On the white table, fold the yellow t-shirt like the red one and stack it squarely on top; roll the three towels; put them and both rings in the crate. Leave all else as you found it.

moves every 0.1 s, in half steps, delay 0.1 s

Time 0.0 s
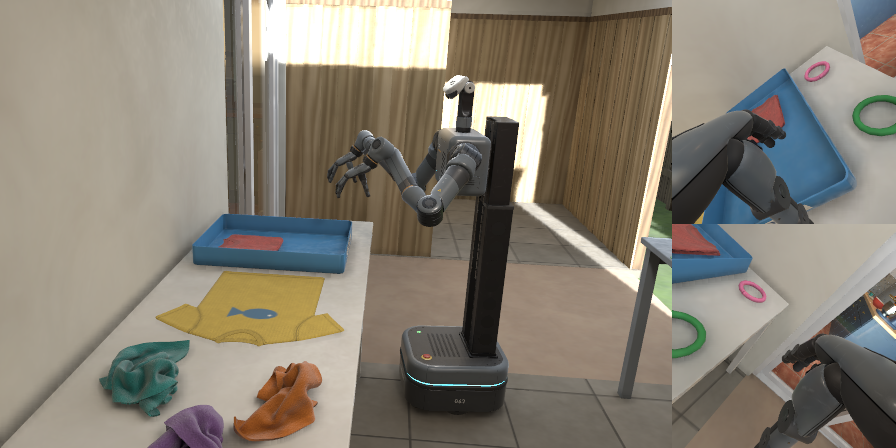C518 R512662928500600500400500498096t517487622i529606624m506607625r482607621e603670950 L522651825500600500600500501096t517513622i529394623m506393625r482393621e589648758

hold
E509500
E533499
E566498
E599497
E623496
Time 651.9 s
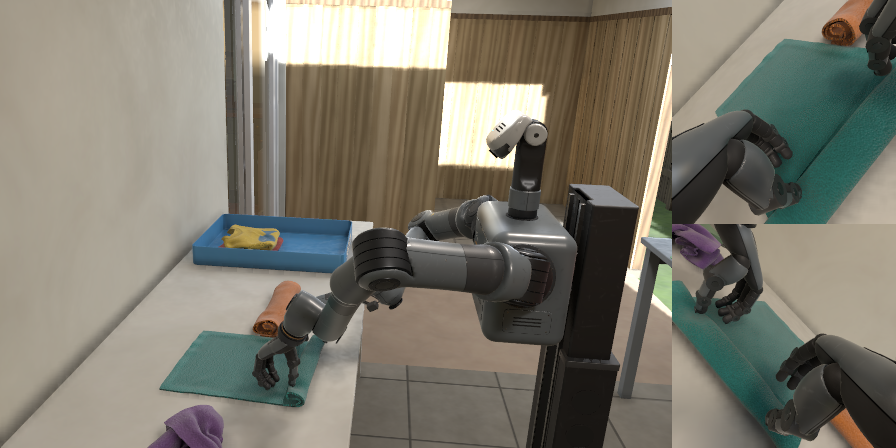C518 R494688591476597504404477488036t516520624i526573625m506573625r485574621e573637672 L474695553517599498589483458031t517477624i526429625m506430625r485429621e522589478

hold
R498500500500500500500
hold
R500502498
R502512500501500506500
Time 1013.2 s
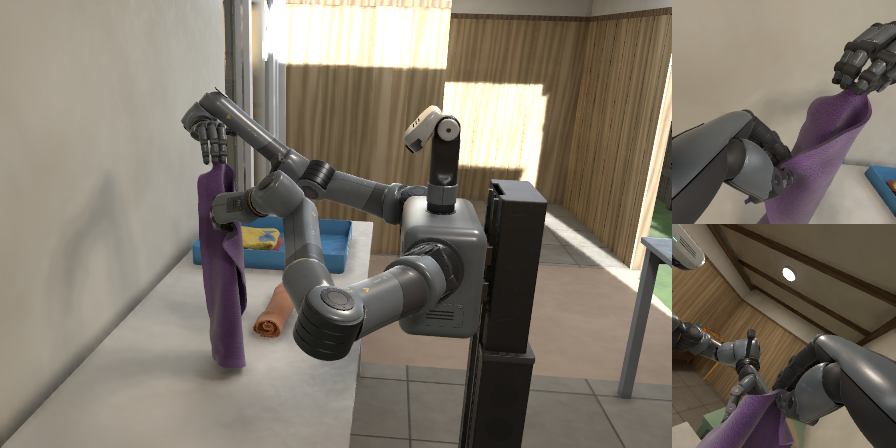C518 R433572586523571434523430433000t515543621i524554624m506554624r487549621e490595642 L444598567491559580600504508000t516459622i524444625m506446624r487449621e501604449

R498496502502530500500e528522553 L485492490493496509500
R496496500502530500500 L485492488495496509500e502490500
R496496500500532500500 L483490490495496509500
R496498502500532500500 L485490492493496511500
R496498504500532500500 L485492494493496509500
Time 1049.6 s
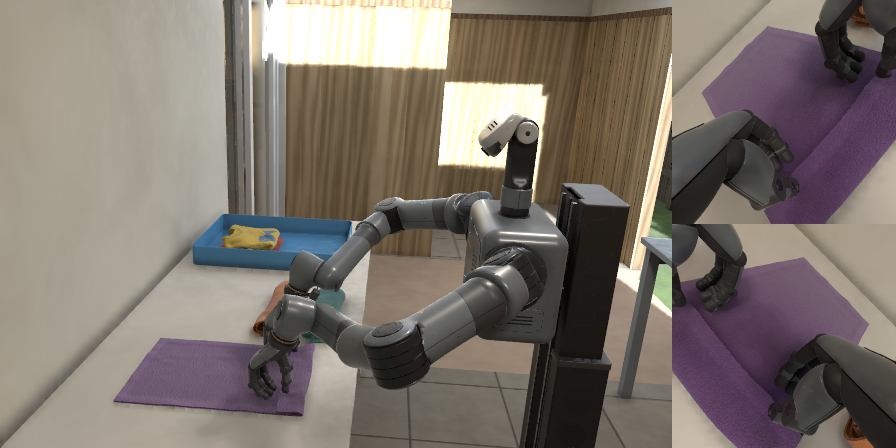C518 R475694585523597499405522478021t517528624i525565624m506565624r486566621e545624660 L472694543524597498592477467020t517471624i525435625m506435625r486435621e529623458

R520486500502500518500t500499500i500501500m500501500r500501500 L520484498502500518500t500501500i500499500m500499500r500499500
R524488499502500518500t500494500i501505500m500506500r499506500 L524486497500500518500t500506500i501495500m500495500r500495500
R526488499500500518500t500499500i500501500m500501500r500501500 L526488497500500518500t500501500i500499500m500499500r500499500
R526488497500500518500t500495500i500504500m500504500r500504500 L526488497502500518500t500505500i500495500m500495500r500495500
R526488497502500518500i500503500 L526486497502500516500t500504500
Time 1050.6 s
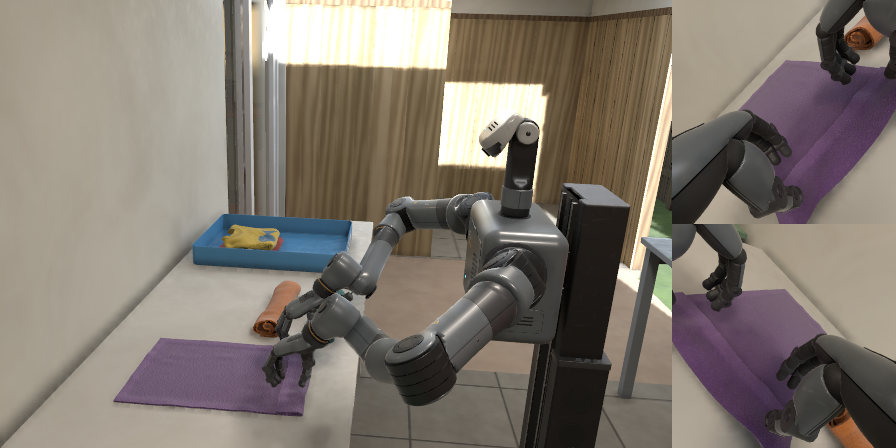C518 R482688584496600500402496479038t517519624i526574624m506574624r485574621e554626667 L480687543496600501594504467038t517481624i526426625m506426625r485426621e537624450

R510508499501500510500 L512506499499500508500
R522518498502498522500t500501500i500499500 L526516497500498522500
R532526499503498530500 L536524496501498530500
R534526498501498532500m500499500r500499500 L538524498501498532500t500499500i500501500m500501500r500501500
R526522497500498520500 L528522499500500520500
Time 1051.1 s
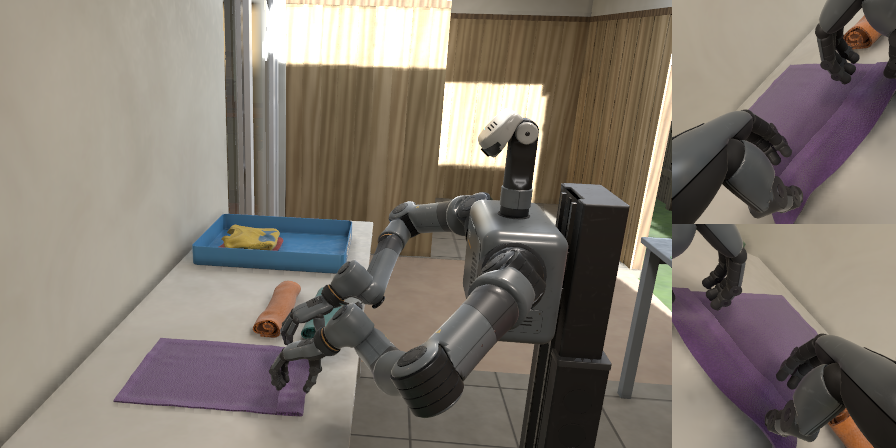C518 R486692584483598501404484478037t517520624i526573624m506574624r485574621e559631669 L483690542483599501593516468038t517481624i526426625m506426625r485426621e541629448

R512520499500498504500t500501500 L512518501500500504500t500498500
R498518500499500494500t500503500i500499500r500499500 L500518502501500494500t500496500i500502500r500501500e494498505
R496518500499500492500t500501500i500500501 L498518500501500492500t500499500i500501500
R498516500499500492500t500502500i500499500r500499500 L498516500499500492500t500498500i500502500m500501500r500501500
R500514500499500492500t500507499i500496500m500498500r501494500 L500514500499500492500r500501500
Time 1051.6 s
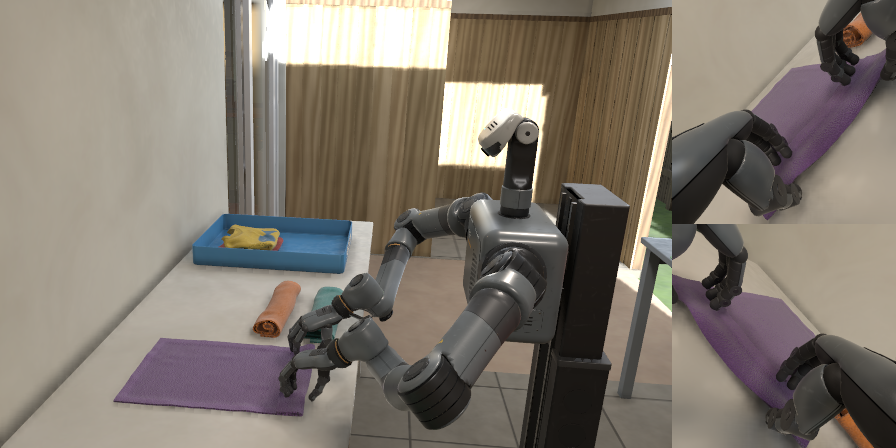C518 R488697583477597501405478477035t517522624i526573625m506573624r485573621e562635669 L486696542478597501592522468034t517478624i526428625m506427625r485427621e543632448

R500508500t500503500m500497500r500497500 L498508500r500505500
R496506500500500500500t501507499i500496499m500498500r500495500 L496506498500500500500t501492498i500504499m500502499r501506500
R494504501500500504500t502518495i499489497m500494498r500496500 L496506498500500504500t502483496i499509498m500505499
R494506503501500506500t503529489i499483495m500491497 L496504500501500506500t503475492i499514496m500508498
R496502502501500506500t503528488i499483495m500491497r500497500 L496502500501500506500t502478492i499513496m500508498r500502500
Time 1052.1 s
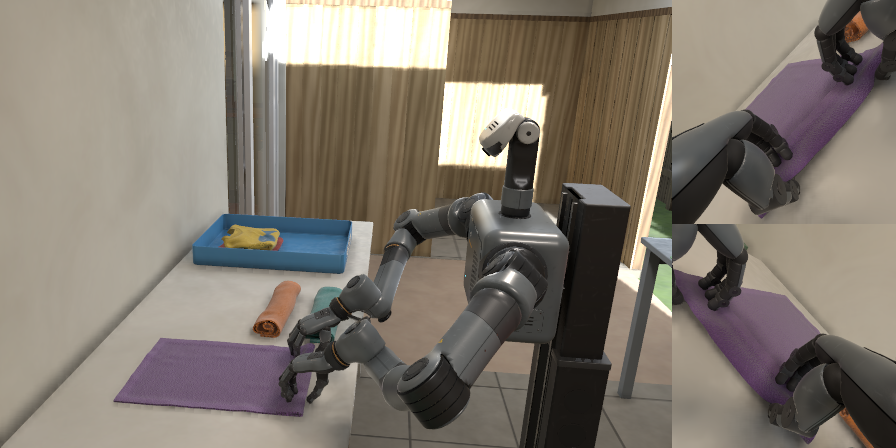C518 R488699583480598501405480477020t518531622i525566624m506570624r486567621e561636668 L486698542480598501593519468022t517470622i525433624m506430624r486433621e542633449

R498500500501500506500t502518492i499488496m500493498r500497500 L496500500499500508500t502480492i499514496m500509498r500503500
R498502500501500508500i499487496m500495499r500497500 L498500500499500508500i499513496r500504500
R496502500501500510500t502515493i499485495m500495499r500496500 L496502500501500510500t501484494i499514496m500508498r500504500
R496502502501500512500t502516493i499484495m500494499 L496502500501500512500t502483492i499516494m500509497r500504500
R496502502501500512500t502517492i499484494m500494499r500497500e506508499 L496502500501500512500t502483492i499517494m500509497r500504500
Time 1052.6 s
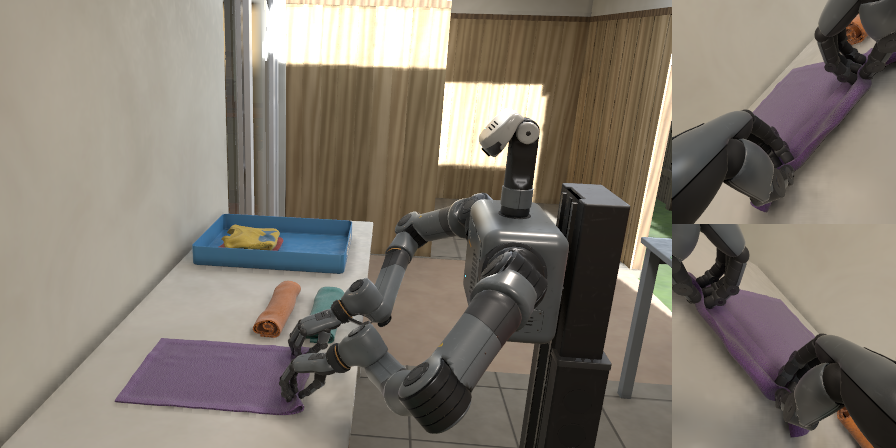C518 R487699583473596501406474476000t518545618i525561623m506561622r486562621e563638668 L485698542473596501591526468002t519455619i525438623m506436624r486437621e543635449

R498502500502500516500t503518492i499483494r500497500 L498502500500500514500t502482492i499518494m500510497
R498504500500500518500t503519491i499482494m500493498r500497500 L498502500500500518500t502482491r500502500
R498504500500500514500 L500502498500500514500t502481491i498519493m500510496r500502500
Rt503520490i498481493m500492497r500498500 L500502500501500506500t502480490m500511496r500502500
Rr500498500 Li498520493r500502500
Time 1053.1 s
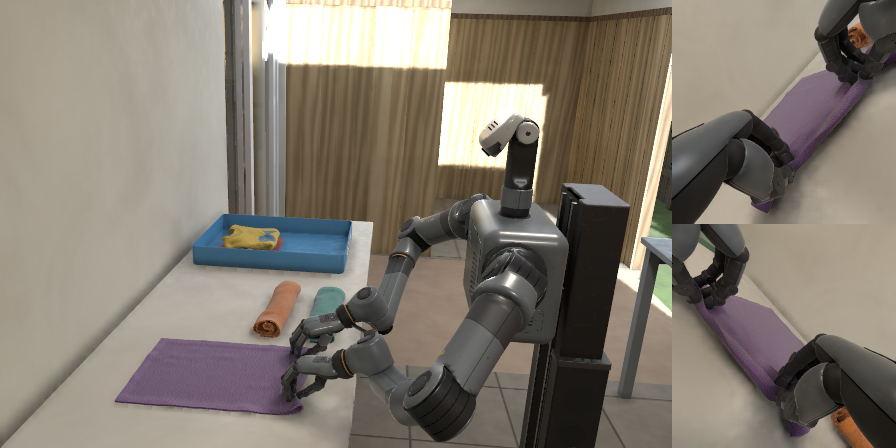C518 R486699583460592502411461476000t518545619i525561624m506560623r487557621e565642668 L484698542460592502587538468001t519455619i525438624m506437624r486442621e546639449

Ri498480492m500492497r500498500 Li498520492
Rt503521489 Lt502479489m500511495r500502500
R500502502r500499500 Lt502478489i498521492
Rm500491496r500499500 Lm500511495
hold
Rt503522489i498479492 Lm500512495
Li498521491r500501500
hold
Rt503523488m500490496r500499500 Lt502477488
Ri498478491
hold
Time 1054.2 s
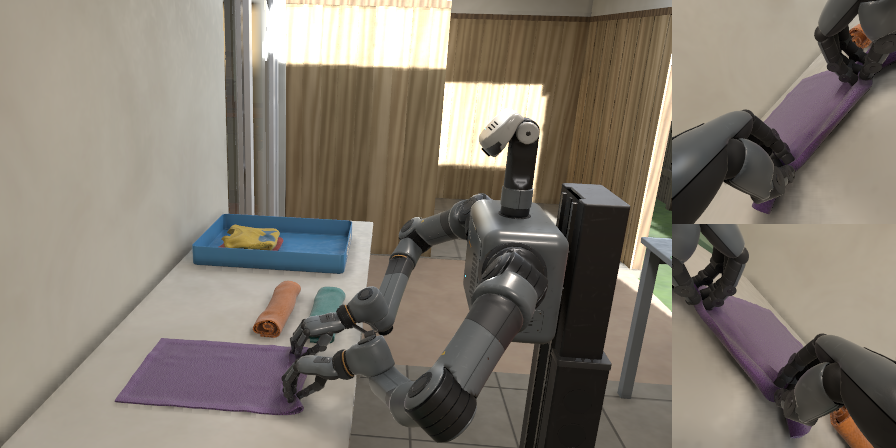C518 R486699583459591501411461476000t518545620i525560625m506559624r487554621e566642668 L484698543460591502587539469001t519456620i525439625m506438625r487446621e546639449

R502500502r500499500 L504498498
R516490500501500494500 L516486496500500496500
R526482499501500488500 L526480497499500488500
R524484497500500480500e489472509 L522484498498500478500e491472493
R516492496499500472500 L516492498499500472500m500512495e485468496
R512496499498500468500 L512496499498500468500
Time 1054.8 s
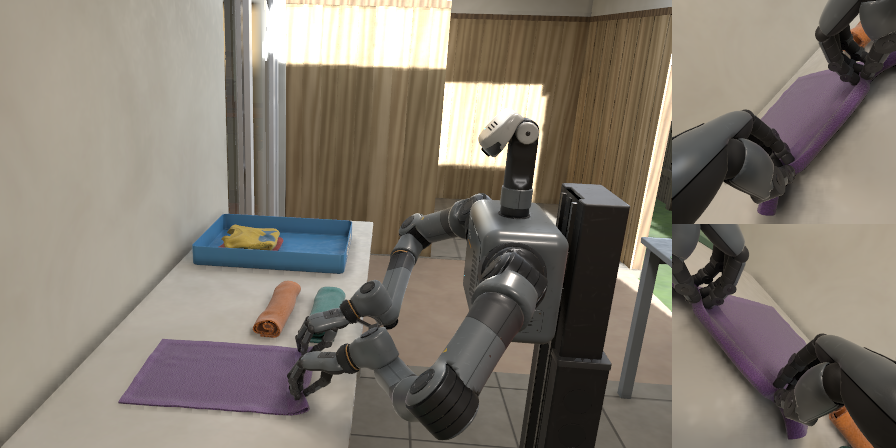C518 R490696583467594502408468476000t518545620i525560625m506558624r487553621e565638669 L489695542468595501590531468001t519456620i525439625m506438625r487446621e545636447

R508496499498500468500 L508496499498500468500i498522491
R500490500499502472500 L500490500499500472500
R494486499497502474500 L492486499499500476500
R490486499497500476500 L488486501497500476500r500501500
R488486501499500476500 L486486502497500476500t502476488
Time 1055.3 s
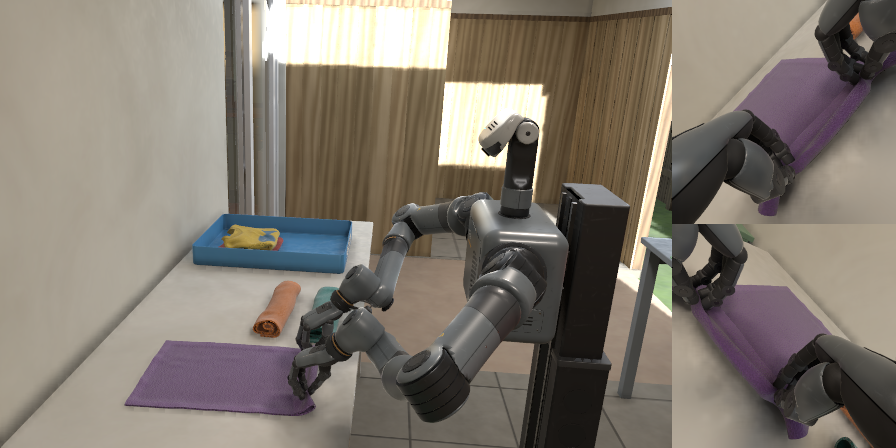C518 R492695583494600500403494477000t518545620i525559625m506558624r487553621e559631669 L490693542494600500595506468001t519456620i525439625m506438625r487446621e541628447

R488484501499502476500 L488486501499502476500
R488488501497502476500t503524487 L486488502499502476500m500512495
R486492502497502476500 L484494502499500476500
R482498502499500474500e470476483 L480498502497500474500t502475487i498522491m500513494
R480500502499500474500 L478500500497502472500
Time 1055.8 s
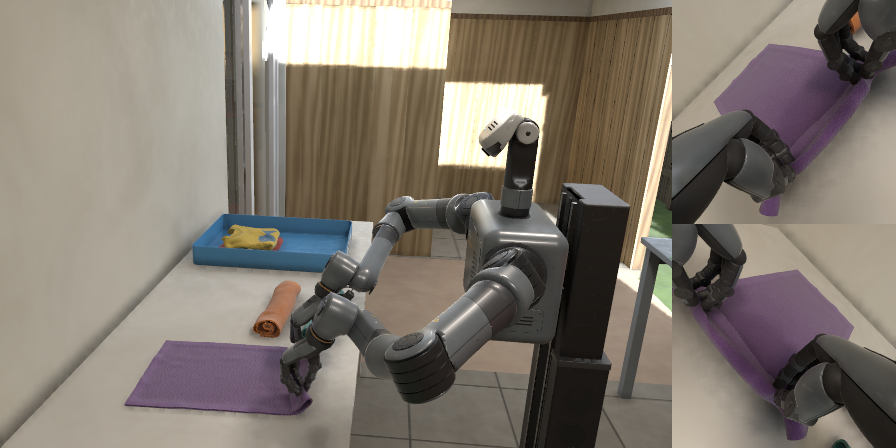C518 R490692583516599499404515478000t518545620i525559625m506558624r487553621e553625667 L487691542516599499593485467001t519456621i525439625m506439626r487447621e536622450

R478500502497502474500m500491496 L478500500499502474500
R480500500497502474500 L478500500499500474500r500501500
R482500500497502474500 L478502502497500474500e473488529
R484504502499500474500 L482506502497502474500
R484510502499500476500i498479491 L484508502499500476500t503475487
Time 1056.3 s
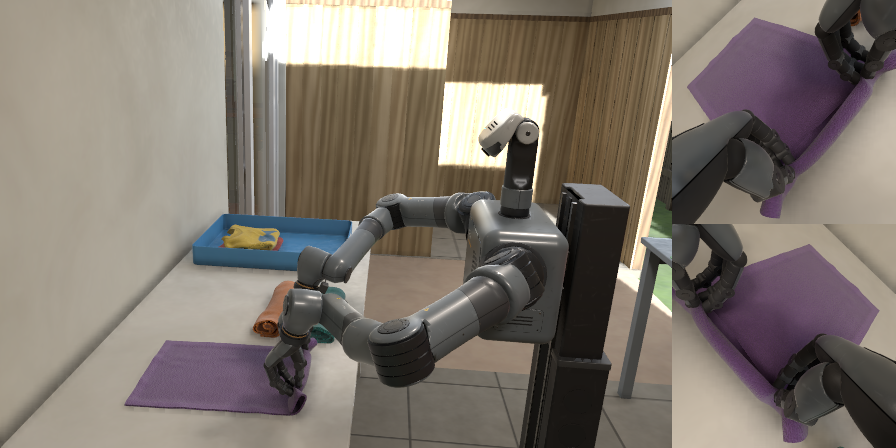C518 R485692583540592497410538479000t518545621i525559625m506558624r487553621e545621661 L482691542540592497586462467000t519456621i525440625m506439625r487447621e529620457

R486510502497502476500r500499500 L484510502499500476500
R486508502497502476500 L484510500497502476500i498522491
R486510502497500476500m500491496 L484510502497502476500
R488510501498500478500 L486508502498500478500
hold
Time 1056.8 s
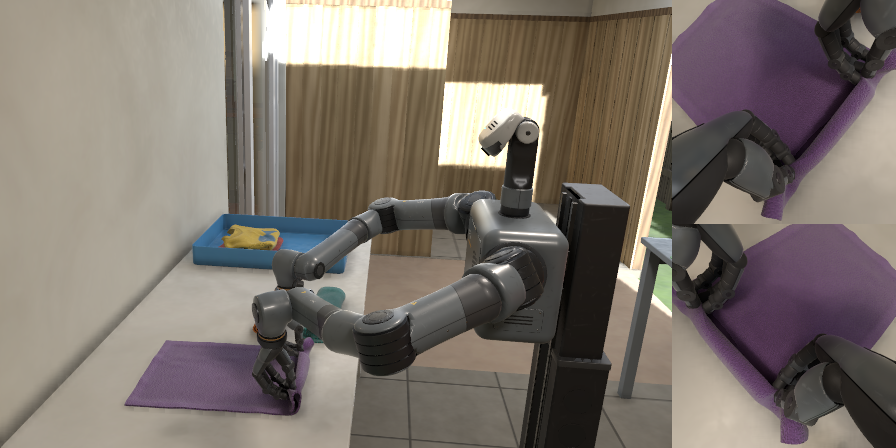C518 R482694584560580495421557478000t518545621i525559625m506557624r487552621e539623653 L479693543560580495574442466000t519456621i525440625m506440625r487448621e523621466

R498500500 L498500500t503474486m500511495
R502498500500500500500 L502498500500500500500
Li498522490
hold
hold
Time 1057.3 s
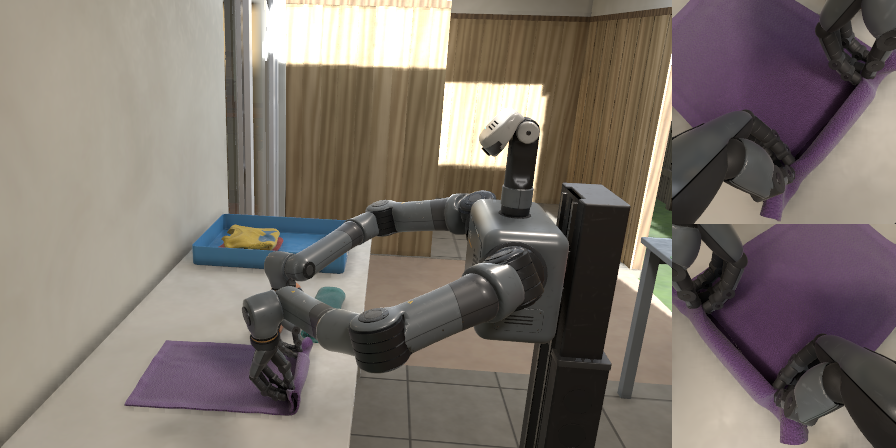C518 R482694584564577495424562478000t518545621i525559625m506557624r487552621e538623650 L478693543564576495571438467000t518457621i525440625m506441625r487448621e522622469

hold
R496500500 L496502500
R490502501500500498500 L490502501500502498500
R488502501500500496500 L486504502500502496500
R488504501502502496500 L486504502
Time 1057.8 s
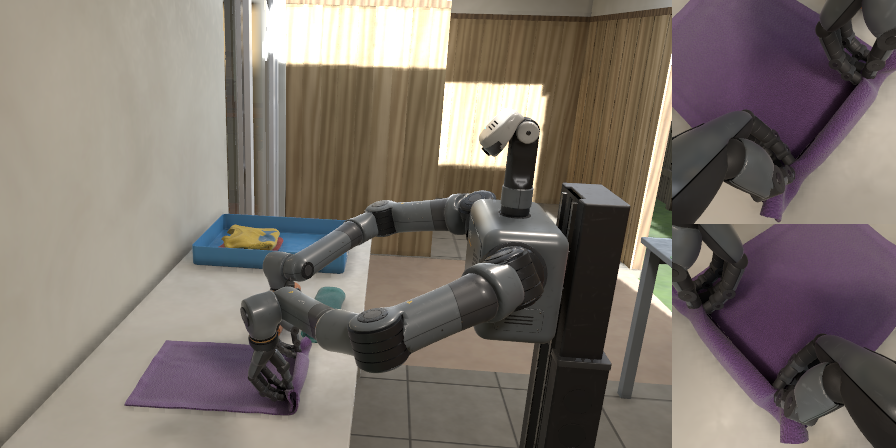C518 R480695584564576494425562478000t518545621i525559625m506557624r487552621e537623649 L477693543565576494571438467000t518457621i525440625m506441625r487448621e521622470

R488504501502502496500 L488504501500500498500
R490502501 L490502501500500498500
R490502501498500502500 L490504499500502502500
R492506501501500508500 L490506501501502506500
R494508501501502510500 L492508501501502508500
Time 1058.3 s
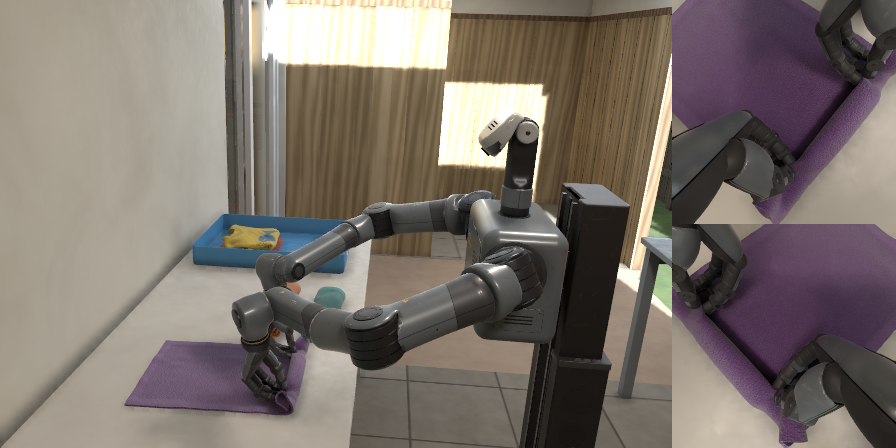C518 R477695584566575494426564479000t518545621i525559625m506557624r487552621e535624646 L474694543566575494569437466000t518457621i525440625m506441625r487448621e520623473

R494506503501502510500 L492506501501500510500i498522491
R494502503502502516500t502518492i499483493m500493497r500502500 L492502501502500518500t502481491i499518493m500508496r500499500
R494498501503500524500t500502499i499493497m500498499r500505500 L496500500503500524500t499497499i499508497m500503499r500495500
R496496500503500528500t499491503i500500499m500502501r499507500 L496496498503500526500t498508502i500501499m500499500r499493500
R498494500503500526500t499488503i500501500m500503501r499507500e515490527 L498496498503500526500t498510502i500500499r499494500
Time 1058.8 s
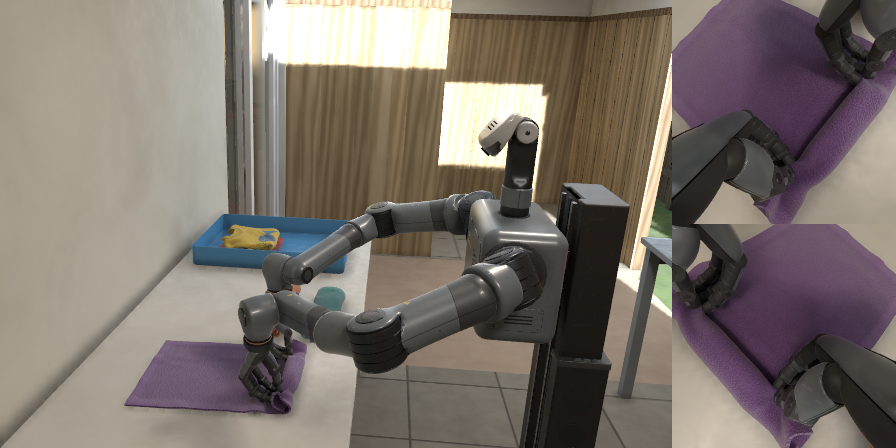C518 R475697585555583495417553480000t518544621i525559625m506557624r487554621e538624650 L471696544555584495577447465000t518457621i525440625m506441625r487446621e522623470

R498496502503500526500t499486503i500503500m500505501r499506500 L498498500501500526500t499512502i500496500m500496500r500495500e515494472
R496498502503500528500t500493501i500503500m500503500r500503500 L498498500501500526500t500507501i500497500m500497500
R496498500503500526500t500495500i500504500m500504500r500504500 L496496500503500528500t500507501i500496500m500496500r500496500
R498500500503500526500t500499500i500501500m500501500r500502500 L498500500503500528500t500502500
R498500500503500526500t500497500i500504500m500504500r500504500 L498500500503500526500t500503500i500496500m500496500r500495500
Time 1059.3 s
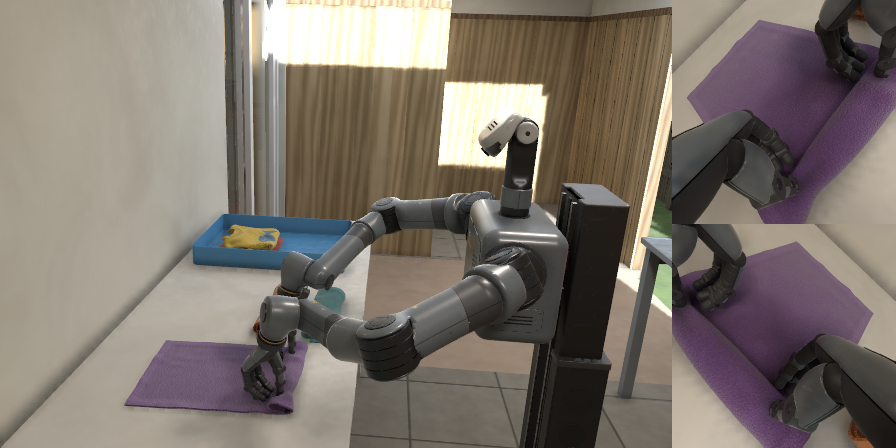C518 R473696585532595497407531481015t517530624i525562625m506562625r486562621e542623657 L469695544532595496588469464015t517470624i525438624m506438625r486438621e526622462

R498500500503500528500t500499500i500502500m500502500r500502500 L496500500503500526500t500501500i500498500m500498500r500497500
R494500503503500530500t500494500i501507500m500507500r499507500 L494500501503500528500t500507500i501493500m500493500r499493500
R494500501503500528500 L496500500503500528500
R496500500502500518500 L498502500502500518500t500507499
Li500499500
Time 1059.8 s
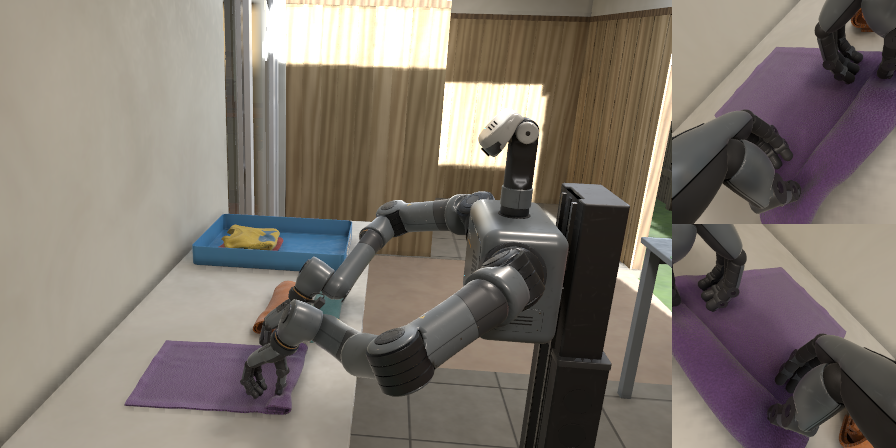C518 R471696585507600500402507482027t517525624i526569625m506569625r485569621e547627661 L467695544507600499593493464029t517476624i526431624m506431625r485430621e530626457

hold
hold
R500500500
Lt500500501
R502492500500500498500t500497500i500502500m500502500r500502500 L502492500500500498500t500502501i500498500m500498500r500498500
